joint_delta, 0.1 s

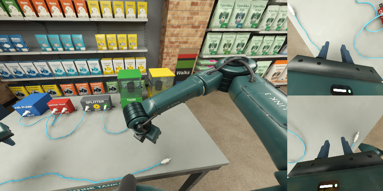R joints 103 16 -108 120 -97 91 -33, 364 -72 101, 25 -28 -93, -71 -71 3, 38. L joints 118 97 -119 119 62 -83 73, 377 508 119, 27 32 -91, 75 -66 -1, 38. Torso joints 399. Base. Camera 117 -11 495, 82 -11 -56, -13 -99 0

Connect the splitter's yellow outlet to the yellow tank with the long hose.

R493498498547517519611500 L544573483472475478458500 B500500500
